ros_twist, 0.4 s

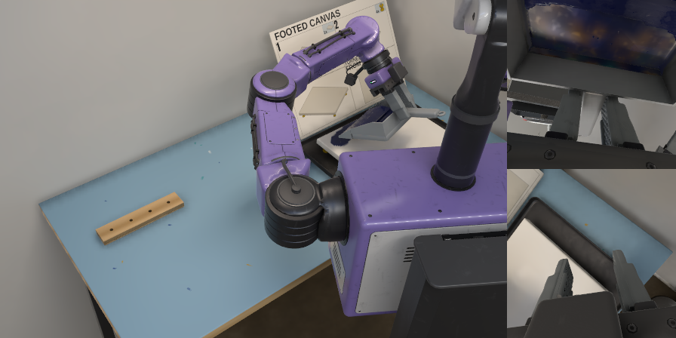R 569 -294 170, 54 0 -84, -17 -98 -10, 48. L 493 -91 180, -49 -50 -71, 71 -70 1, 25. Base. Camera -577 367 1005, 74 -6 -68, -9 -100 -1

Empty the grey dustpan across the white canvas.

right_twist: {linear: {x: 0.000, y: 0.000, z: 0.000}, angular: {x: 0.00, y: 0.00, z: 0.00}}
right_gripper: {position: 0.048}
left_twist: {linear: {x: -0.033, y: -0.017, z: 0.007}, angular: {x: -0.04, y: 0.07, z: 0.00}}
left_gripper: {position: 0.000}
cmd_vel: {linear: {x: 0.000, y: 0.000}, angular: {z: 0.000}}
